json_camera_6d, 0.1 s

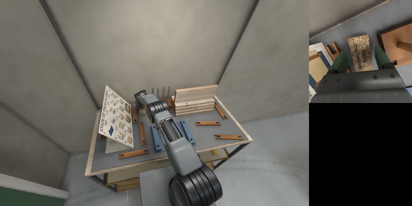R -105 25 1028, 1 38 92, 100 0 -1, 71. Base. Head -12 46. Camera 817, 0 -70 -72
{"arm": {"position": [-0.105, 0.025, 1.028], "rotation": [0.008, -0.924, 0.382, 1.000, 0.005, -0.011], "gripper": 0.071}, "base": [0.000, 0.000, 0.000], "head": [-0.203, 0.798]}

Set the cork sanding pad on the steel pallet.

{"arm": {"position": [-0.105, 0.039, 1.042], "rotation": [0.007, -0.924, 0.381, 1.000, 0.004, -0.010], "gripper": 0.071}, "base": [0.000, 0.000, 0.000], "head": [-0.204, 0.797]}
